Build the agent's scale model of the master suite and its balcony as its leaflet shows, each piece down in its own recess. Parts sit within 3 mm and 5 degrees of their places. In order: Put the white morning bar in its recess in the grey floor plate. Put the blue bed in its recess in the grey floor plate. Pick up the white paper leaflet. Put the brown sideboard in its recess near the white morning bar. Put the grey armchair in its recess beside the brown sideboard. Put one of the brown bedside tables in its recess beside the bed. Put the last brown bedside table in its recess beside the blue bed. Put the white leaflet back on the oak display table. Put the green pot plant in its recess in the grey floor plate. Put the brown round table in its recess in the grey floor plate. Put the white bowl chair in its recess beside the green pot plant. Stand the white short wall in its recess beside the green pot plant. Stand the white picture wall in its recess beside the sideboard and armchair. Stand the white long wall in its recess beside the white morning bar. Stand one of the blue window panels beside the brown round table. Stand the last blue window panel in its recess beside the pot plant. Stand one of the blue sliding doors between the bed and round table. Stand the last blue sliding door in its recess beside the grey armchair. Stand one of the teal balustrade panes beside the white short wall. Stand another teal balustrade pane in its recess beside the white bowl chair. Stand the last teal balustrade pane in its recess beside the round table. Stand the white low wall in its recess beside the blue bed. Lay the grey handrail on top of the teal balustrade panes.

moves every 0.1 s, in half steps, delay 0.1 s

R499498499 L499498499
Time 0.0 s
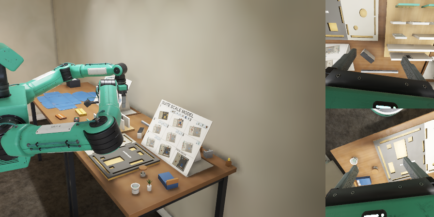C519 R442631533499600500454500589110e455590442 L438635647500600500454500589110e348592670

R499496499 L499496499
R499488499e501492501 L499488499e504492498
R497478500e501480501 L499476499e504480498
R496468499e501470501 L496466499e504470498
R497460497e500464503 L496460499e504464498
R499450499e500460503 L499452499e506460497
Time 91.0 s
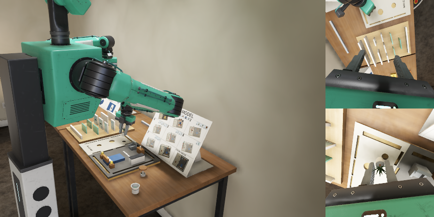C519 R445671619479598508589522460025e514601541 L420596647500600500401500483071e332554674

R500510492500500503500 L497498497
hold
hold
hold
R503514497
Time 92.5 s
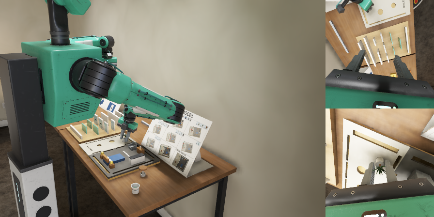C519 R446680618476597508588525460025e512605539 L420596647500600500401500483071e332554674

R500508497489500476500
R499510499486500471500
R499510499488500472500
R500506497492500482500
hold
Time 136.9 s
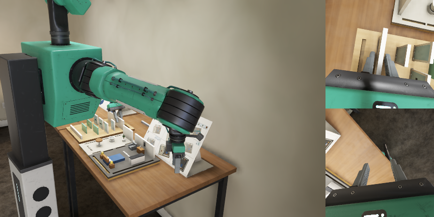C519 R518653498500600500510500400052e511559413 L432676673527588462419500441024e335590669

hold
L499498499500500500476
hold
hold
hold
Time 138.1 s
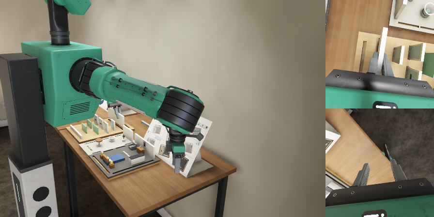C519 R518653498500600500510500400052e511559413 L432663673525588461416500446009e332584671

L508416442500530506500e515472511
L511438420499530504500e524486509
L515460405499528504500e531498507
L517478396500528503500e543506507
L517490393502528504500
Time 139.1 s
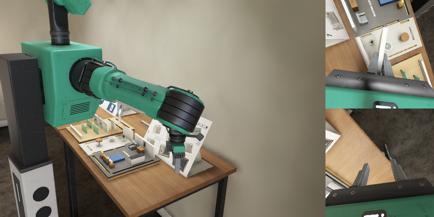C519 R518653498500600500510500400052e511559413 L441645624494590457400492497009e356586673

L517496396503528503500e593510491
L517496399503528503500
L516496397501528501500
L516498397501528501500
L517498399503528503500
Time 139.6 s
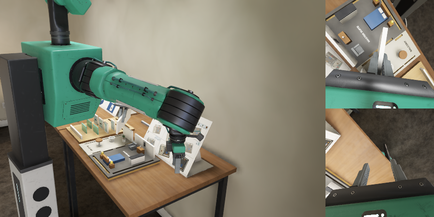C519 R518653498500600500510500400052e511559413 L446645595481591462403489524009e383590668

L517496399503528503500
L517496399503528503500
L516498400503528500500
L517498402503528500500e601504432
L517500402504528501500e599500425
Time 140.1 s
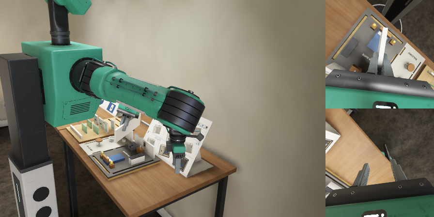C519 R518653498500600500510500400052e511559413 L452645566469591472414486549009e412594652

L517506402504528501500
L516524406503528500500
L515542416503526500500
L509560440503526500500
L506570464503526500500
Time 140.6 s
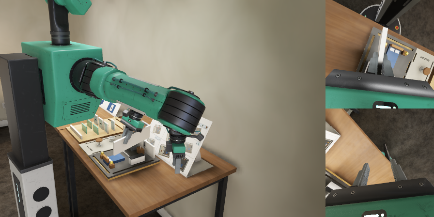C519 R518653498500600500510500400052e511559413 L457652541461591484430482569009e432598629

L501560484501520499500
L498542496501510499500
L497520500501504499500
hold
L497498500
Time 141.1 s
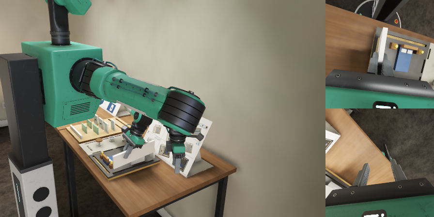C519 R518653498500600500510500400052e511559413 L458664538460591491440481578009e434602623

hold
hold
hold
L496498502
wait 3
L494514500
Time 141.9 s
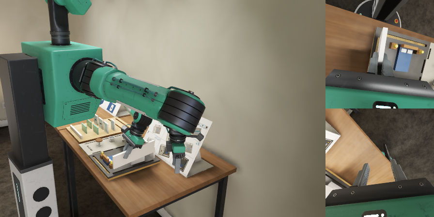C519 R518653498500600500510500400052e511559413 L458664538460591491440481577009e434602623

L494528500
L494526500
L499516501e503500494
L499512501
L499508499
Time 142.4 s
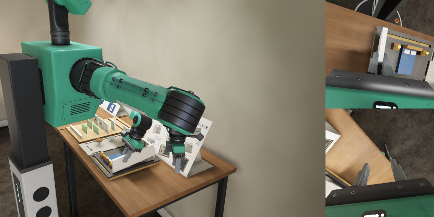C519 R518653498500600500510500400052e511559413 L457670538460591491440481577009e433604622

L498504496
L497502494500502497500
L491500498491502492500
L487500502480502487500
L489504506475502488500
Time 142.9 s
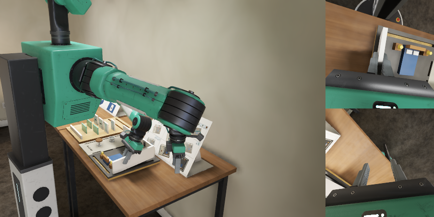C519 R518653498500600500510500400052e511559414 L457672538463592488440486579009e430606626

L492508506477502495500
L496512504482502505500
L499514504486500512500
L499508501
hold
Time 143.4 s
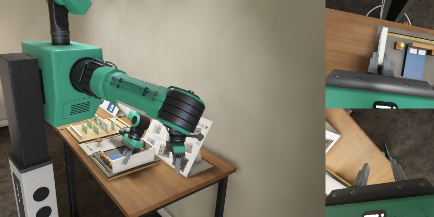C519 R518653498500600500510500400052e511559413 L457674540462588473441499581009e424610630

hold
L496504499499500499512
hold
hold
hold
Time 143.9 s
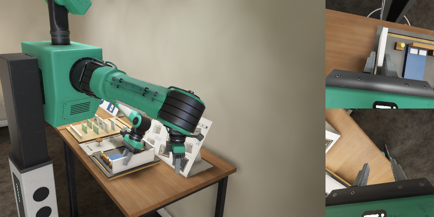C519 R518653498500600500510500400052e511559413 L457675540462588472441500581021e424610630

L497472500
L499428501
L489420520503492500500
L474454555503478500500e464472565
L465482582503468497510
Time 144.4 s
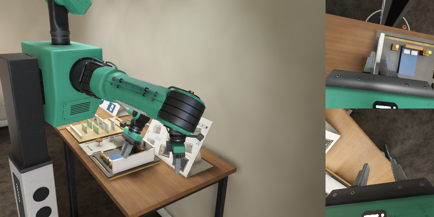C519 R518653498500600500510500400052e511559413 L455662543464589472438499578021e421604638

L463492591503466497500
L461494589503466497500
L461496586504466498500
L464496586504468498500
L462496588504468498500
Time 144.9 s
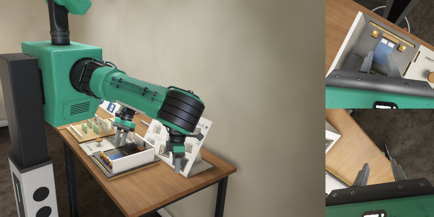C519 R518653498500600500510500400052e511559413 L446661567477591465416500554031e395600659

L464496589504466498500
L464496589504466498500e398470545
L462496588504466498500
L464496589504466498500
L463496591506468500500
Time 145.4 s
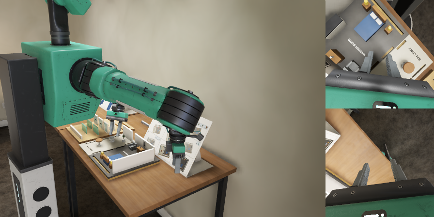C519 R518653498500600500510500400052e511559413 L436660593491592463403500524031e365593671

L463496591506468500500
L463496591506466500500
L463498591506466500500e410462504
L463496591506466500500
L465496591504466501500
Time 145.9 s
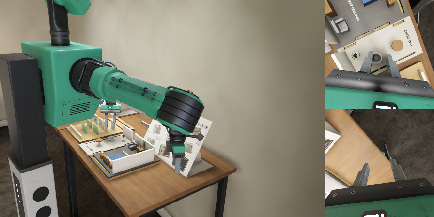C519 R518653498500600500510500400052e511559413 L426659618503594467400500491031e338583672

L464498592504466501500
L464498592506466503500
L463500591506466503500
L463506591506466500500
L466516578504468501500
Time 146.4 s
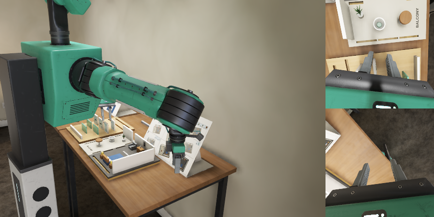C519 R518653498500600500510500400052e511559413 L416659644511596473409500459031e320576668

L477528558504468504500
L487526534506474503500
L495512514503488500500
hold
hold
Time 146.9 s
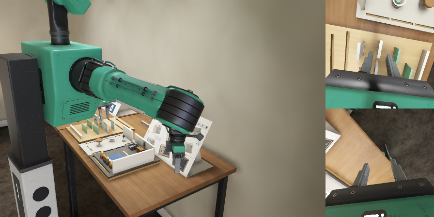C519 R518653498500600500510500400052e511559413 L411664655515596478419499441031e316576667

hold
hold
hold
L500498497
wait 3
L500516500e509498505
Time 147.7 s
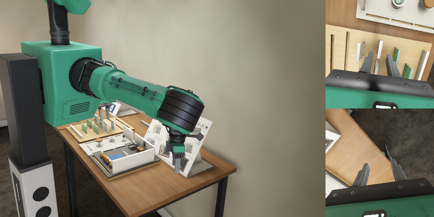C519 R518653498500600500510500400052e511559413 L411664655515596478419500441031e316576667

L499532501501498501500e514508505
L499540501e514518502
L499546499501500499490e514518502
L499538499
L497524500
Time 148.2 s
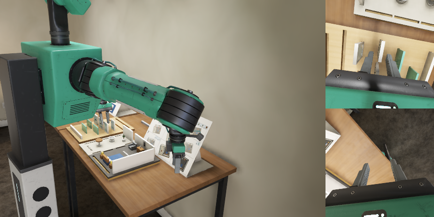C519 R518653498500600500510500400052e511559413 L412674655515597479419500441021e320579668

L499512499
L499502499
hold
L499498499500500500478
hold
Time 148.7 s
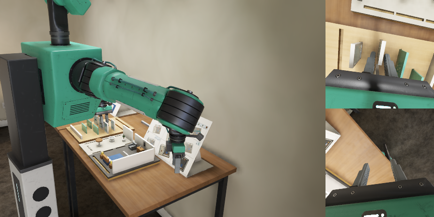C519 R518653498500600500510500400052e511559413 L411677655515597479419500441021e320580668

hold
hold
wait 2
L499474499
L499450499500502500500
L497436492500516503500
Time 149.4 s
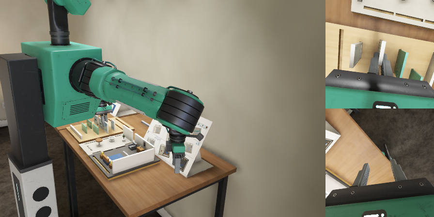C519 R518653498500600500510500400052e511559413 L412674655515597479419500441007e320579668

L497434483500528506500
L499438469502534507500
L500446453502536507500
L501458441502536507500
L502470433503536506500
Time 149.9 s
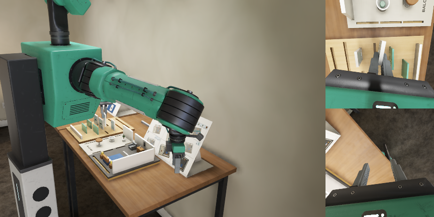C519 R518653498500600500510500400052e511559413 L412657647504598478406496466007e321575669

L501482428503536506500
L501490428503534506500e550510514
L501492428502534504500e557510512
L503494426503536506500
L501496425503536506500
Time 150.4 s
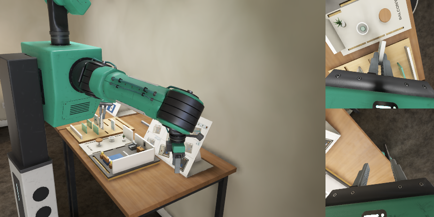C519 R518653498500600500510500400052e511559413 L413653627492598482400492499007e335578673

L501496428504534504500
L503496429504534504500
L501496428504536504500
L503498429504536504500
L503498429506534503500e595524492
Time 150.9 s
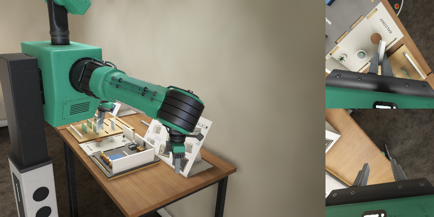C519 R518653498500600500510500400052e511559413 L414652607483598491406487532007e357586673

L503500429504534501500e598524485
L503506429504536501500e600528478
L503516432504536501500
L503524438507534501500
L501534455507534501500
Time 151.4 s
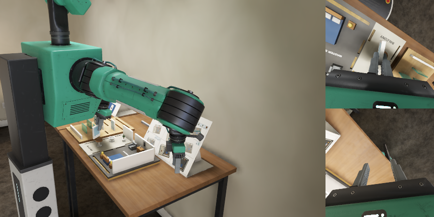C519 R518653498500600500510500400052e511559413 L416655588480598502423483561007e384595666

L500538470506534500500
L498538485503526500500
L498534493501514499500
L499520499500506500500
L499506501500502500500
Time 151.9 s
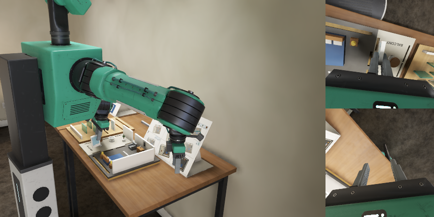C519 R518653498500600500510500400052e511559413 L417665582481598511438480576007e392600661

L497498500
hold
hold
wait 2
L496500502
hold
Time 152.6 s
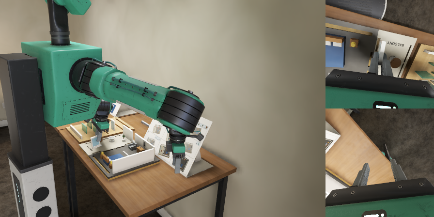C519 R518653498500600500510500400052e511559413 L417665582481598511439479576007e392600661

hold
hold
L499514501501500499500
L500530503e500506497
L499528501
L497518500
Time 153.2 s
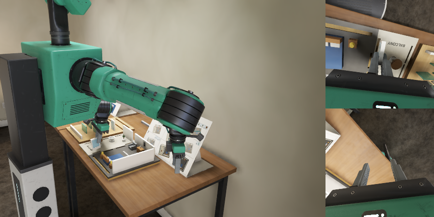C519 R518653498500600500510500400052e511559413 L417669582482598512439479576007e391601660

L497512500
L499508499
L500506497
hold
L498502496
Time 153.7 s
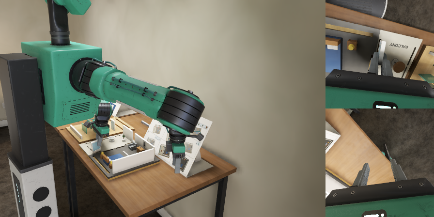C519 R518653498500600500510500400052e511559413 L417672582481597512439479576007e392602660

L497502494497500497500
L493504499490502490500
L489502503481504488500
L490504507473504491500
L493508510467504500500
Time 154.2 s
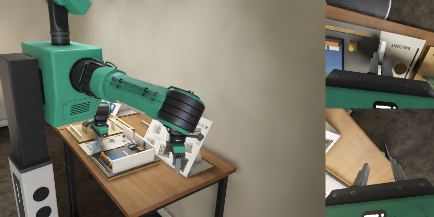C519 R518653498500600500510500400052e511559413 L416672582487599506439487579007e385602662

L499512510471502511500
L505514507481500518500
L503510503491500513500
hold
hold
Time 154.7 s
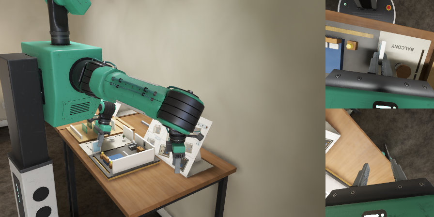C519 R518653498500600500510500400052e511559413 L417675584478596485441499581007e376599666

hold
L497502500499500499513
Le503496500
L499502499501500499500
L500500500
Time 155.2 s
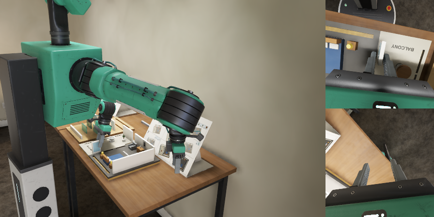C519 R518653498500600500510500400052e511559413 L417676584479597485441500581020e377598667

L497492500
L496452502
L497414503500502500500
L499422518501514499500
L501448537503528497512
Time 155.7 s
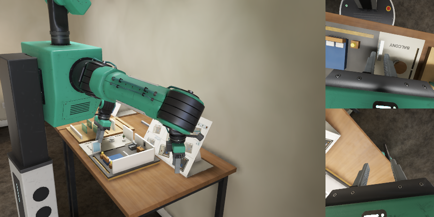C519 R518653498500600500510500400052e511559413 L417664585479597486443500582020e377591669

L502472554501534496500e488450519
L504484561503534494500
L504492564503534494500
L504496564501534496500
L504498564500534494500
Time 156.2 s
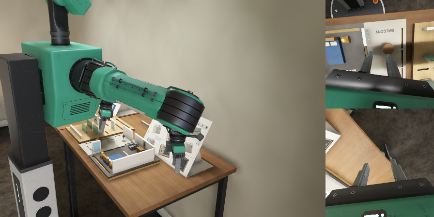C519 R518653498500600500510500400052e511559413 L418658601481598494471500596032e371580674

L505500565501534493500
L504502564503532494500
L504500564501532493500
L505500565500534494500e466472507
L505500562500534494500e470472505
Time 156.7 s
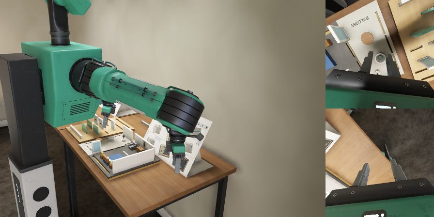C519 R518653498500600500510500400052e511559413 L420658619485599500503500600032e360573676

L505500562500534494500e469476504
L505500562500534494500
L505502562498534493500
L505502562498532493500
L505500562498532493500
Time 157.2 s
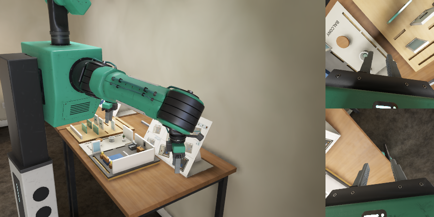C519 R518653498500600500510500400052e511559413 L422658636491600503536501593032e351568677

L507502561498534493500
L507506561498534496500
L505508559498534496500
L505512556497534494500e487492499
L503516549497534494500e493496499
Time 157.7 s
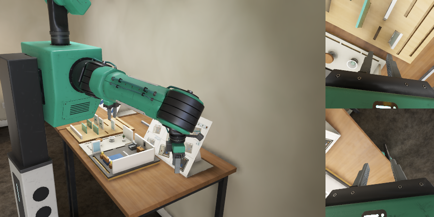C519 R518653498500600500510500400052e511559413 L424660653496600502564501577032e345565676

L504520534497534494500e497500500
L501524520496530496500
L500514508499518499500
L499502501501506499500
hold
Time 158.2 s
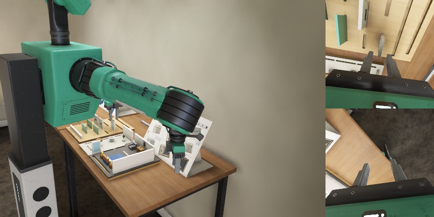C519 R518653498500600500510500400052e511559413 L425665660499600500581501559032e344566676

hold
hold
hold
L499514499
L499528499501500499500
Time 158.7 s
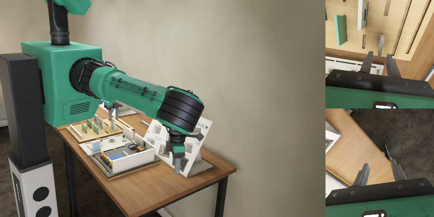C519 R518653498500600500510500400052e511559413 L425666660500600501581500559032e344566676

L499540499
L499544499500500500490
L497538500
L497526500
L499512499
